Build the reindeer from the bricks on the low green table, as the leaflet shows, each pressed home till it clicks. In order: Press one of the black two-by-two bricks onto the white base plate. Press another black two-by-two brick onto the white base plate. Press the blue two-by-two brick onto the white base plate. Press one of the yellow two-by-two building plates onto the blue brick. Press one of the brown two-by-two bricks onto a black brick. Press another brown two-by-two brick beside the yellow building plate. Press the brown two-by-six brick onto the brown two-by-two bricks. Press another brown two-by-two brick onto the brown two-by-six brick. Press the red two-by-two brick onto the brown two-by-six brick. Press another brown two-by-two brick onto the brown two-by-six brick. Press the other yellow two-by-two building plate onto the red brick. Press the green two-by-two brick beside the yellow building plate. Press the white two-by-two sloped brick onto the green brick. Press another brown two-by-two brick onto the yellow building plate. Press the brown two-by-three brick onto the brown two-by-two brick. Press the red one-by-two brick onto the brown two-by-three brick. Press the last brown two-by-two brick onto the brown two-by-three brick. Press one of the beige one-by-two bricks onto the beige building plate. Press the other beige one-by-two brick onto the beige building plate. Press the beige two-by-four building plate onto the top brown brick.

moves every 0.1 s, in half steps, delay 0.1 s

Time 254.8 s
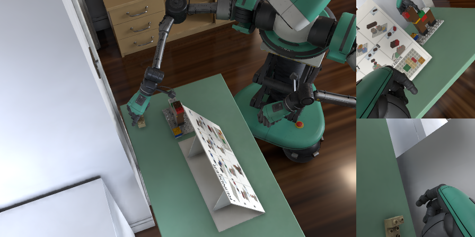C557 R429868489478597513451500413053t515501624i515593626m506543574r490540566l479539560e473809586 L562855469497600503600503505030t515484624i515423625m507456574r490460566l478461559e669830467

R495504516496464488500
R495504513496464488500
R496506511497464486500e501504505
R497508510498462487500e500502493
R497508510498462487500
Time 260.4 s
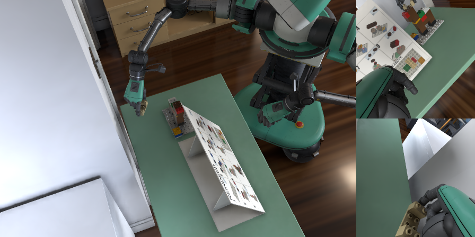C557 R433855493499600500471500404038t516512625i514585625m506545563r490543556l478542551e474809593 L562855469497600503600503505030t515484624i515423625m507456574r490460566l478461559e669830467

R557464495500542500500e502484513
R560468494500542500500e501484503
R560472494500540500500e503484495
R561476495501540498500t500519498e501486487
R561474492501540498500e501480479
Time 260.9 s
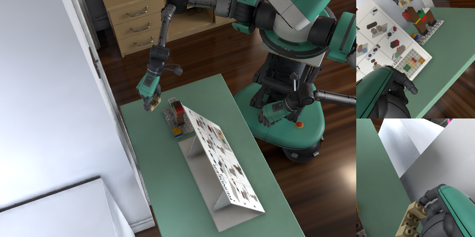C557 R448846492499600500440499420038t516512625i514585625m506545563r490543556l478542551e474805595 L562855469497600503600503505030t515484624i515423625m507456574r490460566l478461559e669830467

R561474495501540498500e502476473
R561474495500540500500
R561478495500540500500
R557484495501536498500
R550492495501532498500
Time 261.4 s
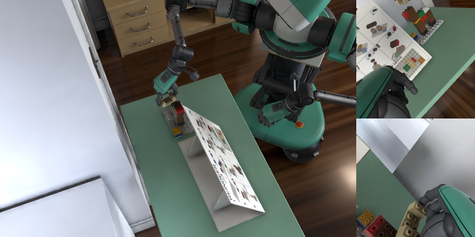C557 R461841490499600500418499443038t515512625i514585625m506545563r490543556l478542551e475800589 L562856469497600503600503505030t515484624i515423625m507456574r490460566l478461559e669831467

R534506497501524498500
R520516498500514500500
R509514501500506500500
hold
hold
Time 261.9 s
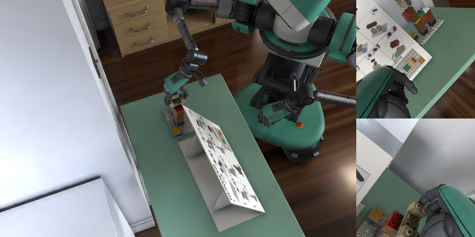C557 R471841489500600500407500462038t515512625i514585625m506545563r490543556l478542551e475798583 L562856469497600503600503505030t515484624i515423625m507456574r490460566l478461559e669831467

hold
R501508498500498500500t499518497i502482498
R503514499500494500500
R502516501
R502512501
R500510500
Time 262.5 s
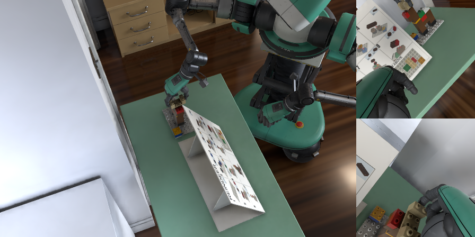C557 R471843489500600500408500460038t513512624i515584625m506545563r490543556l478542551e475798583 L562856469497600503600503505030t515484624i515423625m507456574r490460566l478461559e669831467

R500506500t503519498i502483499
hold
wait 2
R500500500
R500498500
R500496500
